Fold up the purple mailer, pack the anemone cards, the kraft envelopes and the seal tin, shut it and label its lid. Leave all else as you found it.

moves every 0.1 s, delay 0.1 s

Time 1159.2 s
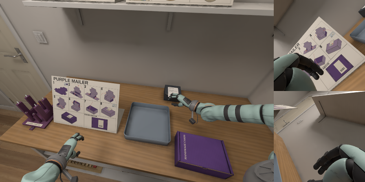C542 R554631372452572550450431552022t513522604i518557606m503557605e617566293 L439633306503591542495542410042t513488604i518434605m504434605e376591225 E483540

hold
hold
hold
hold
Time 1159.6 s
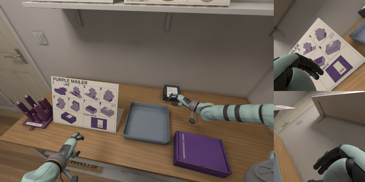C541 R553631372452572550450431552022t513522604i518557606m503557605e615567294 L438633307502591542495542410042t513488604i518434605m504434605e375591226 E483540

hold
hold
hold
R507500505503506502500
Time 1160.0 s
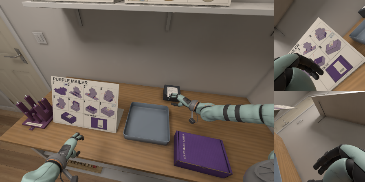C542 R554631372452572550450431552022t513522604i518557606m503557605e616567294 L439633307502591542495542410042t513488604i518434605m504434605e375591226 E483540

R514502511506512503500
R517502514507514504500
R518502514507515504500
R519502514507516504500
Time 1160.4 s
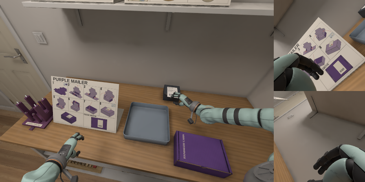C542 R559632377457567561460426554022t513522604i518557606m503557605e616572292 L439633307502591542495542410042t513488604i518434605m504434605e375591226 E483540

R519503515508516504500
R518508517508516504500
R515514519507515503500
R508520519504510502500
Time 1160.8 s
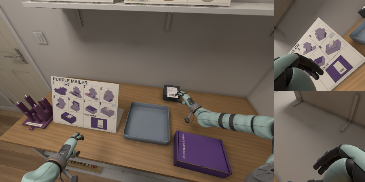C541 R568634385469557576478418552022t513522604i518557606m503557605e613581291 L438633307502591542495542410042t513488604i518434605m504434605e375591226 E483540

R501524517502505501500
R497524515501503500500
R496522512
R497512506
